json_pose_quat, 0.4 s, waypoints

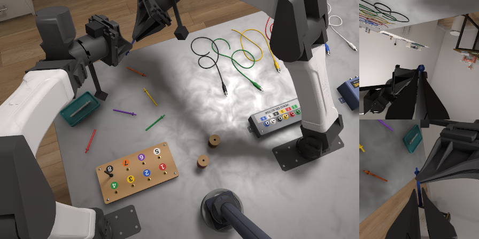R 469 46 152, 2 85 -52, -2 53 85, 10. L 455 78 142, 46 -81 -37, 85 52 -8, 4. Camera 29 104 667, 34 -14 -93, -36 -93 1
{"right": {"position": [0.469, 0.046, 0.152], "rotation": [0.013, -0.003, 0.873, 0.487], "gripper": 0.010}, "left": {"position": [0.455, 0.078, 0.142], "rotation": [0.474, 0.383, 0.732, -0.304], "gripper": 0.004}}

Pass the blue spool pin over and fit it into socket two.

{"right": {"rotation": [0.012, -0.003, 0.873, 0.488], "gripper": 0.000}, "left": {"gripper": 0.019}}
